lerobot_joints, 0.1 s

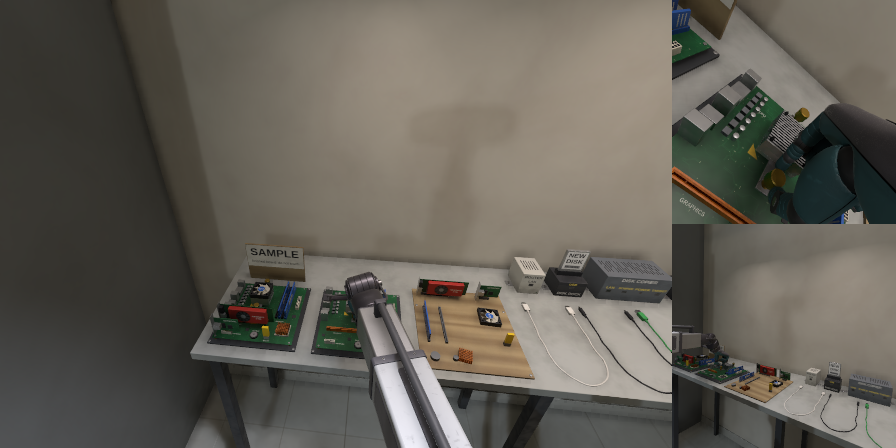R joints -12 87 110 -12 -52 20, 738 126 48, 0 0 -100, 100 -7 0, 0, tips 11 33 121, 17 64 122, 7 33 70, -8 28 64, -18 31 56. Torso joints 635. Base. Camera 44 173 782, 85 1 -52, 2 -100 0
{"j1.pos": -11.5, "j2.pos": 87.0, "j3.pos": 109.6, "j4.pos": -11.9, "j5.pos": -51.8, "j6.pos": 20.2, "grip.pos": 0, "thumb_x.pos": 10.7, "thumb_y.pos": 33.3, "thumb_z.pos": 120.9, "index_x.pos": 16.9, "index_y.pos": 64.1, "index_z.pos": 122.2, "middle_x.pos": 6.8, "middle_y.pos": 32.6, "middle_z.pos": 69.8, "ring_x.pos": -8.2, "ring_y.pos": 28.4, "ring_z.pos": 64.3, "little_x.pos": -17.5, "little_y.pos": 30.9, "little_z.pos": 56.2, "t1.pos": 635.2, "forward.pos": 0.0, "left.pos": 0.0, "turn_left.pos": 0.0}

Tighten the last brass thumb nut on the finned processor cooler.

{"j1.pos": -11.5, "j2.pos": 87.1, "j3.pos": 109.1, "j4.pos": -11.9, "j5.pos": -51.9, "j6.pos": 20.2, "grip.pos": 3, "thumb_x.pos": 11.6, "thumb_y.pos": 31.4, "thumb_z.pos": 121.0, "index_x.pos": 16.8, "index_y.pos": 65.8, "index_z.pos": 122.2, "middle_x.pos": 6.8, "middle_y.pos": 32.7, "middle_z.pos": 69.5, "ring_x.pos": -8.2, "ring_y.pos": 28.5, "ring_z.pos": 64.1, "little_x.pos": -17.2, "little_y.pos": 30.9, "little_z.pos": 56.4, "t1.pos": 635.1, "forward.pos": 0.0, "left.pos": 0.0, "turn_left.pos": 0.0}
